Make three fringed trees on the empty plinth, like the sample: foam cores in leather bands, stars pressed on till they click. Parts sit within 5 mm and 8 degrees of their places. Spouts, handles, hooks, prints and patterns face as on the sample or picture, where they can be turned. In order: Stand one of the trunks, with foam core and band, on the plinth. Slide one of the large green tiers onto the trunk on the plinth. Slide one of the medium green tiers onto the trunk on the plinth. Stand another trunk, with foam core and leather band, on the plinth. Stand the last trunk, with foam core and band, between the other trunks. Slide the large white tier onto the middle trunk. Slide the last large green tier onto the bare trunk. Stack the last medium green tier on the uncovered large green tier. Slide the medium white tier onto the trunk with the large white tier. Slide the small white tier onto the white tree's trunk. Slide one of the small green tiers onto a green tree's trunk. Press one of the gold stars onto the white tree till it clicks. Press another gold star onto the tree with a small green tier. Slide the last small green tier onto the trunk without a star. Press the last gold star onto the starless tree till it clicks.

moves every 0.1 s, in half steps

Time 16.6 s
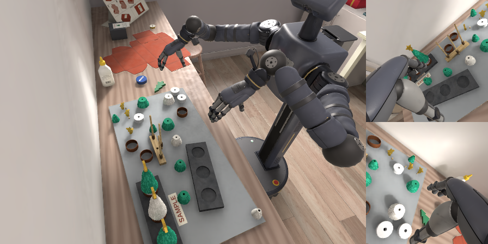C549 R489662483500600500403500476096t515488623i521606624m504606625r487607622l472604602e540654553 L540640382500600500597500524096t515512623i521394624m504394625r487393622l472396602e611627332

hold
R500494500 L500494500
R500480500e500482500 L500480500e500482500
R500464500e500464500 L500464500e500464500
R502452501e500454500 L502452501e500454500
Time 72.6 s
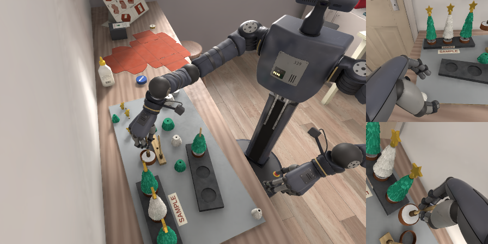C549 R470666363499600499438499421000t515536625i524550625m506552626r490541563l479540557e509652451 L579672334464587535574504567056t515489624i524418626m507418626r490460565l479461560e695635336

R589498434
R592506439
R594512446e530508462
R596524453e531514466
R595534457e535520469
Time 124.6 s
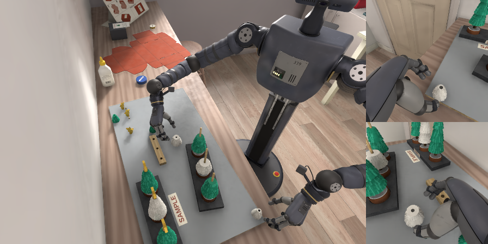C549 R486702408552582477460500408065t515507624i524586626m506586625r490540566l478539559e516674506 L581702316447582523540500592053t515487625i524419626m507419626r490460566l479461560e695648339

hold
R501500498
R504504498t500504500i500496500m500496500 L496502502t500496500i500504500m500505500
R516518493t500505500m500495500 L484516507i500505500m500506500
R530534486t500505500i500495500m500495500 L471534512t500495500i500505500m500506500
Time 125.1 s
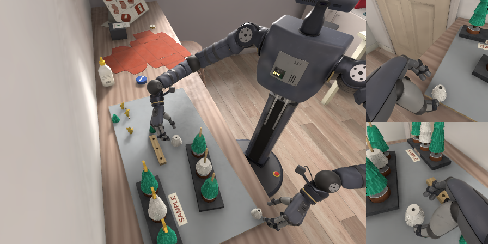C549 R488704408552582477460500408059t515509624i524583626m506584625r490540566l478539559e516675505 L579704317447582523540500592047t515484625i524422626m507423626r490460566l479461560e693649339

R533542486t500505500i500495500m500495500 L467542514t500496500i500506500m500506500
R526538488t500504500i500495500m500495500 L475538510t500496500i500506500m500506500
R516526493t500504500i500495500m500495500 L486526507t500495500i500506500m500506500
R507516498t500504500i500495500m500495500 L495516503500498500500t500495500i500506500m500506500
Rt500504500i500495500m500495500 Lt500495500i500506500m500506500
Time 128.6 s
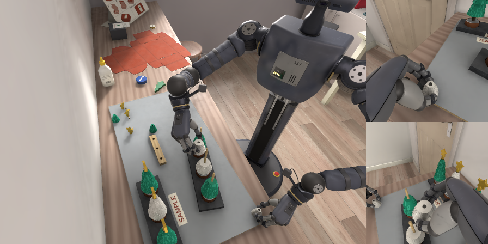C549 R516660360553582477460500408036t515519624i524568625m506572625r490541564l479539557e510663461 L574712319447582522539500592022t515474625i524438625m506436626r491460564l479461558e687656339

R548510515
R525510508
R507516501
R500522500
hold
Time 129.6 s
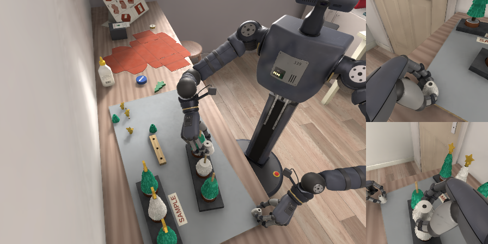C549 R522665362553582477461500408036t515519624i524568625m506571625r490541564l479539557e512668464 L574712319447582522539500592022t515474625i524438625m506436626r491460564l479461558e687656339

R500556500
R499574502
R497574500
R500568500
R500554500
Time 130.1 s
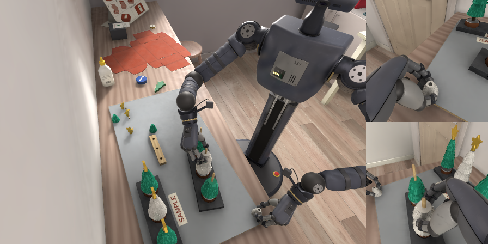C549 R522682362553582477461500408036t515519624i524568625m506571625r490541564l479539557e516675469 L574712319447582522539500592022t515474625i524438625m506436626r491460564l479461558e687656339

R500530500
R500510500
hold
R502500501
Rt501502500i499499500 L500496500
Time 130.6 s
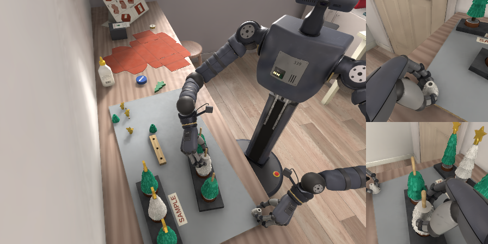C549 R522686362553582477461500408036t515519624i524568625m506571625r490541564l479539557e517676469 L574712319447582522539500592022t515474625i524438625m506436626r491460564l479461558e687656339

R500504500t500501500i500499500m500499500 L497474503e501484493
R500508500t500499500i500501500m500501500 L491450508e496476489
R500506500t500498500i500502500m500503500 L472434521
R499500502t500496500i500504500m500504500 L453430536
R492490503t500495500i500505500m500505500 L438432547
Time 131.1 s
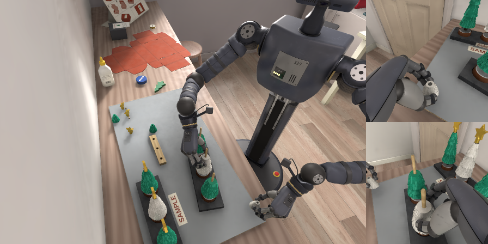C549 R522687362553582477461500408040t515517624i524570625m506574625r490541564l479539557e517677470 L568700323447582522539500592022t515474625i523438625m506436626r491460564l479461558e684653337

R484478507t500494500i500511500m500508500r500500501l500500501 L434434549
R470460514t500497500r500500502 L434436552
R455448525500502500500i500507500l500500502 L436436550e427496487
R438462547500504500500 L436436550e421490488
R429490568500506500500 L436436550e418488491
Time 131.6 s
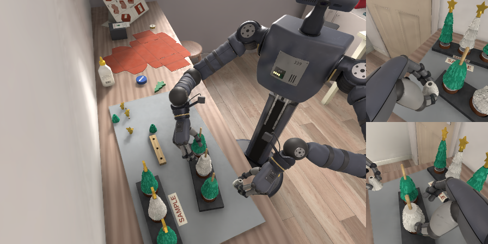C549 R513678368552582476459500409055t515512624i524581625m506582626r490540565l479539559e512672473 L551682336447582522539500592022t515474625i523438625m506436626r491460564l479461558e666653333

R425516578500508500500 L434438552
R427528579500510500500 L434436552
R429534579500510500500 L436436550
R432534579500508500500 L438438547
R432534579500508500500 L448448539e427472508
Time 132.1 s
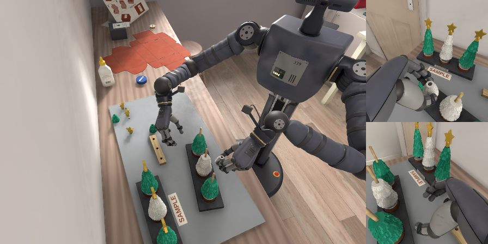C549 R493685389550582472452500412055t515512624i524582625m506582626r490541566l479539559e511672493 L534666350447582522539500592022t515474625i523438625m506436626r491460564l479461558e642649334

R431534578500510500500 L460460531
R431534578501510498500 L479476519
R431534578500508500500
R431534578502508501500
R432534579502510501500
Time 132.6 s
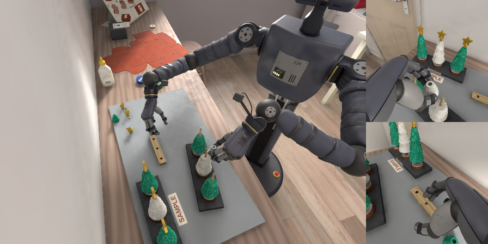C549 R474694410548582468445500417055t515512624i524582625m506582626r490541566l479539559e513670506 L528660354447582522539500592022t515474625i523438625m506436626r491460564l479461558e634646335

R432534579500510500500 L500500500
R432534576500508500500
R441530565500508500500
R457522550e497488510
R477512527
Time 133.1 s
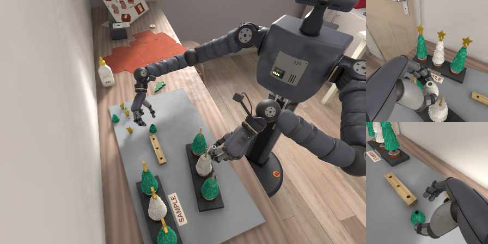C549 R458702428546582464439500421055t515512624i524582625m506582626r490541566l479539559e514668512 L528660354447582522539500592022t515474625i523438625m506436626r491460564l479461558e635646335

R492502509502502501500
hold
hold
R515518486t500506500i500496500m500495500 L488504524
R528536477i500495500 L475508544
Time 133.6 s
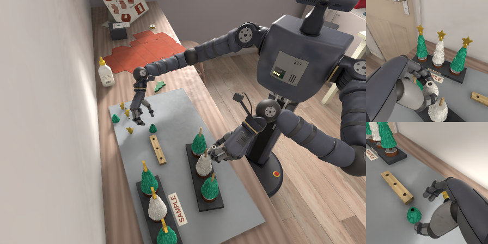C549 R458704428545582465438500422053t515513624i524581625m506581626r490541566l479539559e514668512 L528660356447582522539500592022t515474625i523438625m506436626r491460564l479461558e633646336

R530544478t500506500i500495500m500495500 L476510540
R521538484t500504500i500495500m500495500 L486510520
R515526489t500504500i500495500m500495500 L498516506
R508514494i500495500m500495500 L503520500
R501506498t500504500i500495500m500494500 L504514498
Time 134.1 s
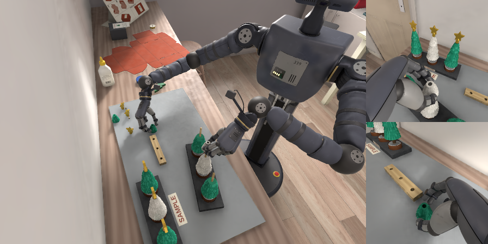C549 R463712424545582465438500422037t515520624i524573625m506572626r490541566l479539559e517673511 L524664361447582522539500592022t515474625i523438625m506436626r491460564l479461558e629648338

Rt500504500i500495500m500494500 L500506500
Rt500504500i500495500m500494500
R500500500t500504500i500495500m500494500
Rt500504500i500495500m500497500
Rt500499500i500494500m500500499
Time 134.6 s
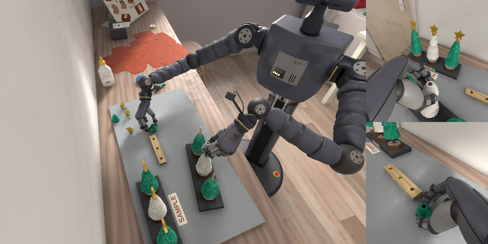C549 R463712424545582464438500422026t515524625i524565626m506566626r490541566l479539559e517673511 L524665361447582522539500592022t515474625i523438625m506436626r491460564l479461558e629649338

Ri500494500
Ri500494500 L500498500
Rt500502500i500498500
Rt500505499m500499500l500500499
Rt500506499r500500499 L501512498
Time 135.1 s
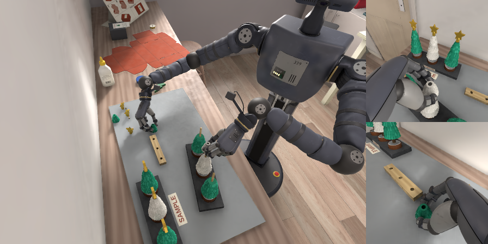C549 R463712424545582465438500422025t515523625i524560626m506566625r490541566l479539559e517673511 L524665361447582522539500592022t515474625i523438625m506436626r491460564l479461558e629649338

Ri499499499r500500498l500500498 L501536498
Rt500503500i499498499m500499500 L501550498e511520502
L501550498
L500536500
hold
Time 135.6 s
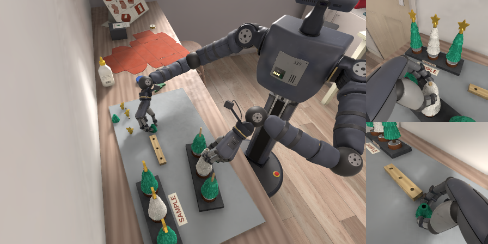C549 R463712424545582465438500422024t515524625i524561626m506565625r490540564l479539557e517673511 L524675361447582522539500592022t515474625i523438625m506436626r491460564l479461558e631653339

hold
L500500500
L500500500
hold
R503486500 L500502500t499498500m500502500
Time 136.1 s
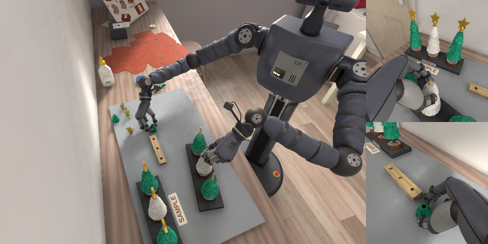C549 R463712424545582465438500422024t515525625i524561626m506565625r490540564l479539557e517673511 L524676361447582522539500592022t515474625i523438625m506436626r491460564l479461558e631654339

R505462497 L500506500t500499500i500501500m500501500
R519440487 Lt500502500i500498500m500498500
R540430469 Lt500503500i500497500m500497500
R558430457 L504496498t500504500i500495500m500495500
R566432451 L510488495t500507500i500490500m500491500r500500501
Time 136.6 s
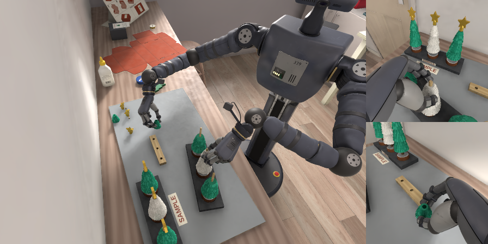C549 R471698418545582465438500422024t515525625i524561626m506565625r490540564l479539557e515669514 L524676361447582522539500592028t515478625i524435625m506433626r491460564l479461558e632654339

R567434450 L522470490t500506499i500489500m500490499l500500501
R567436450 L536448486500502500500t500503499m500493499r500500502
R567436450 L554442480498506499500l500500501e549466471
R567436450 L575454474498510499500e571468469
R568436448 L590468472498514499500e597474470
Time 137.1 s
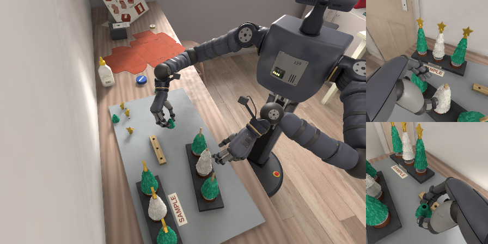C549 R488681405545582465438500422023t515525625i524561626m506565625r490540564l479539557e512667511 L536665357448582524543501590043t515482624i524425625m506424625r491460565l478461559e642648334

R568436448 L599484471497518497500
R567436450 L600490473497520497500
R566436451 L602494474497520497500
R560442454 L592494476497518497500
R548452462 L575496480497516497500
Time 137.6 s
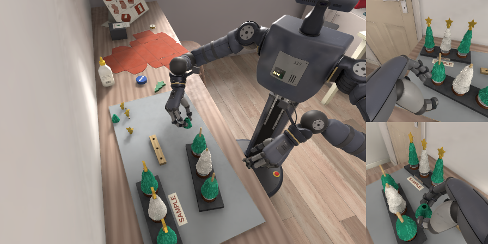C549 R506664391545582465438500422023t515525625i524561626m506565625r490540564l479539557e508666497 L562662350454584529557503582043t515482624i524425625m506424625r491460566l478461559e673643331

R532468475 L549496486498512499500
R513486490 L521498494
L502500501
hold
hold
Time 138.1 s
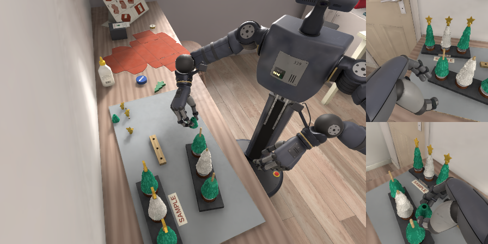C549 R510660388545582465438500422023t515525625i524561626m506565625r490540564l479539557e507665492 L569662348456585531561503579043t515482624i524425625m506424625r491460566l478461559e682641332

hold
hold
L501500498
L501500498
hold
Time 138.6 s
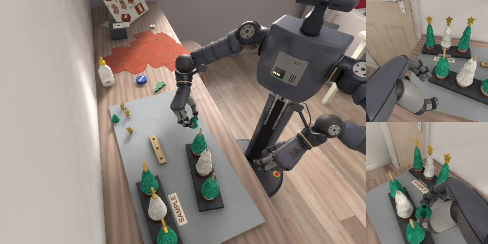C549 R510660388545582465438500422023t515525625i524561626m506565625r490540564l479539557e507666492 L569662348456585531561503579043t515482624i524425625m506424625r491460566l478461559e682641332

hold
R528504495
R550508491
R545510494
R524512497
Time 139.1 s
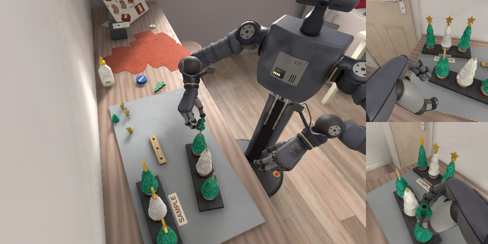C549 R518662387545582465438500422023t515525625i524561626m506565625r490540564l479539557e508667491 L569662348456585531561503579043t515482624i524425625m506424625r491460566l478461559e682641332

R508518499
R500520500
R499512502
R500504500
hold
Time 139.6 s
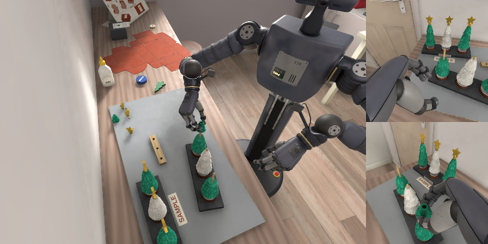C549 R518665387545582465438500422023t515525625i524561626m506565625r490540564l479539557e509669492 L569662348456585531561503579043t515482624i524425625m506424625r491460566l478461559e682641332

hold
R499524502
R499546502
R499552502
R499544502
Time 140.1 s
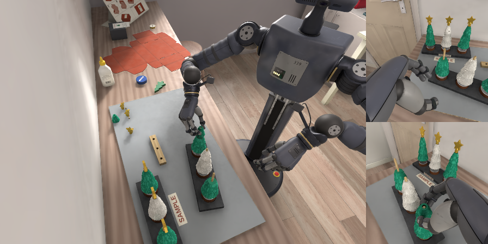C549 R518673387545582465438500422023t515525625i524561626m506565625r490540564l479539557e512672495 L569662348456585531561503579043t515482624i524425625m506424625r491460566l478461559e682641332

R499526502
hold
R502500501
hold
hold
hold
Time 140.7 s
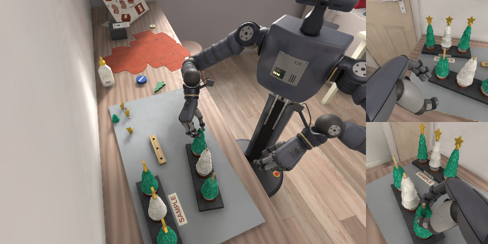C549 R518676387545582464438500422023t515525625i524561626m506565625r490540564l479539557e513673496 L569662348456585531561503579043t515482624i524425625m506424625r491460566l478461559e682641332

R500504500t501501500i500499500
R500508500t501500500i500499500
Rt500498500i500502500m500502500
R500500500t500497500i500503500m500503500
R495490503t499496500i500505500m500505500
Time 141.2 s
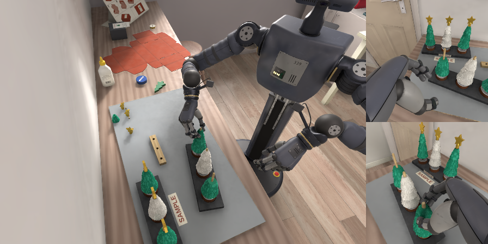C549 R518677387545582465438500422028t515522625i524563626m506567625r490540564l479539557e513673497 L569662348456585531561503579043t515482624i524425625m506424625r491460566l478461559e682641332

R487478510t500493500i500512500m500508500r500500501l500500501
R473460522500502500500t500495500i500512500m500508500
R459450533503504500500r500500502
R441462547507512501500t500500499m500502500l500500501
R425486560513522503500
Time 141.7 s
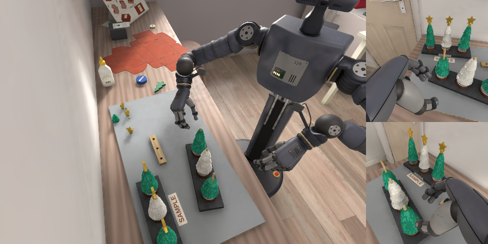C549 R507667396542583465433502426043t515517624i524576626m507576625r490540566l478539559e509667501 L569662348456585531561503579043t515482624i524425625m506424625r491460566l478461559e682641332

R420510566515528505500
R420522566515530505500
R421528564515532505500
R421528561517532504500
R421530561517530504500
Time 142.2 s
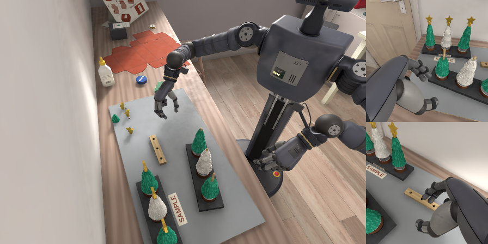C549 R485674413529590467415509449043t515518624i524576626m507576625r490540566l478539559e509660514 L569662348456585531561503579043t515482624i524425625m506424625r491460566l478461559e682641332

R421530561516530506500
R422532563516530506500
R422530563517532504500
R420530563517532504500
R421530561516532506500
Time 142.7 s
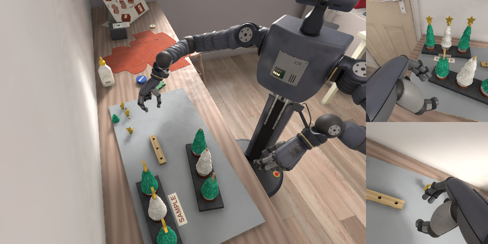C549 R463682430517595474403511476043t515518624i524576626m507576625r490540566l478539559e510655521 L569662348456585531561503579043t515482624i524425625m506424625r491460566l478461559e682641332

R421530561516530506500
R421530561517530504500
R421530561517532504500
R422530560516532506500
R422530560516530506500
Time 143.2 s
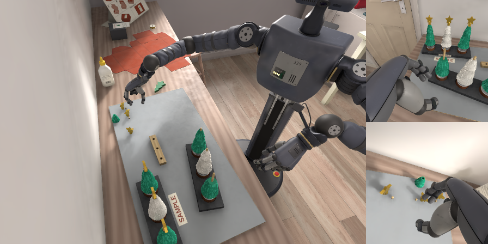C549 R442691447507599485401508506043t515518624i524576626m507576625r490540566l478539559e509655519 L569662348456585531561503579043t515482624i524425625m506424625r491460566l478461559e682641332

R421530561516530506500
R421530561516532506500
R422530557516530506500
R433526548515526505500
R449520538512520505500
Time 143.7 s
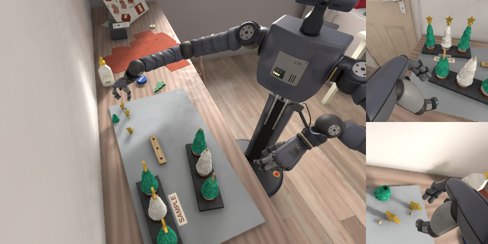C549 R422698463501600498406502533043t515518624i524576626m507576625r490540566l478539559e506657510 L569662348456585531561503579043t515482624i524425625m506424625r491460566l478461559e682641332

R472510521507512504500
R492502506
hold
hold
R496518489500502500500t500504500i500494499m500496500
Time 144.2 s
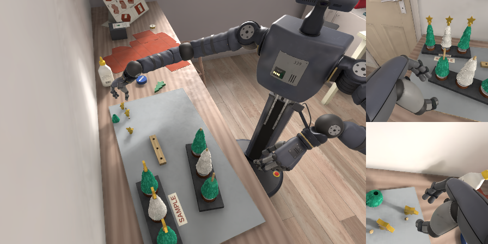C549 R420699465500600500407500536043t515518624i524576626m507576625r490540566l478539559e506657508 L569662348456585531561503579043t515482624i524425625m506424625r491460566l478461559e682641332

R493536481500504500500i500493499m500495500
R494542482t500504501i500494500m500495500
R497538492t500504500i500496500m500495500e501506490
R500528500i500496500m500495500
R500514503t500504500i500495500m500495500
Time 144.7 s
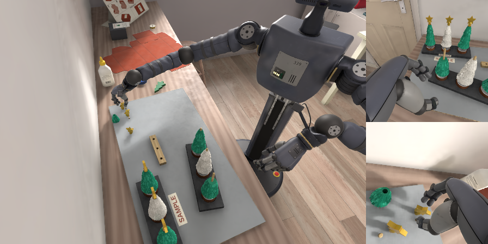C549 R419709462500600500407500538028t515524624i524567625m506567625r490540566l478539559e506660503 L569662348456585531561503579043t515482624i524425625m506424625r491460566l478461559e682641332

R502506501t500504500i500495500m500495500
Ri500495500m500495500
Rt500504500i500495500m500495500
Rt500504500i500495500m500495500
Rt500504500i500495500m500495500
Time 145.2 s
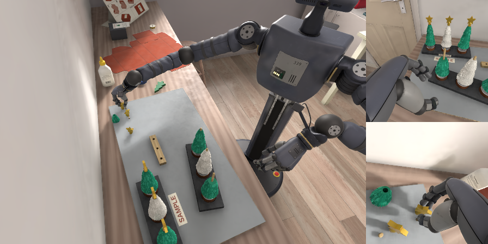C549 R419709462500600500407500537015t516529624i524559625m506560625r490540566l478539559e506660503 L569662348456585531561503579043t515482624i524425625m506424625r491460566l478461559e682641332

Rt500504500i500495500m500495500
Rt499504500i500495500m500495500
Rt499504500i500495500m500495500
Rt500504500i500495500m500495500
Rt500501500i499499500m500499500
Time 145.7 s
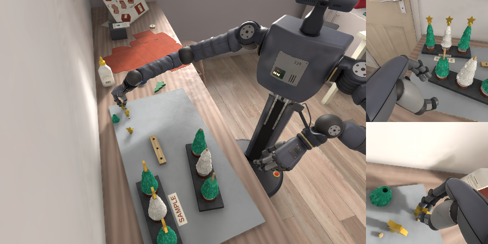C549 R419709462500600500407500537005t515533625i525553626m507553626r490540566l478539559e506660503 L569662348456585531561503579043t515482624i524425625m506424625r491460566l478461559e682641332

Rt501508498i498497498m499497498r500500499
Rt502515495i498495497m499495496r500500497l501500497
R500496500t502518493i498492496m499493495
R500474500t502516494m500493496r500500497
R501446498t501516495i498491497m500492497r500500497l501501498
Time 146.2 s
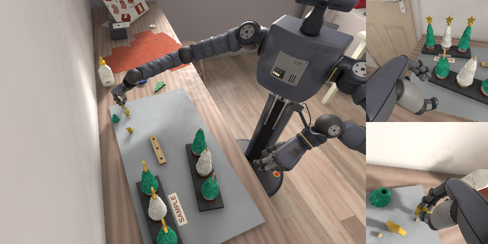C549 R419706462500600500407500538003t515535624i523553625m506553625r491540562l479539556e506659503 L569662348456585531561503579043t515482624i524425625m506424625r491460566l478461559e682641332

R507420492500496500500l500501498
R517410483500492500500r500500497l500500498
R537418466500490500500m499492496l500500498
R557434449500490500500r499500497l500501498
R568446440500490500500
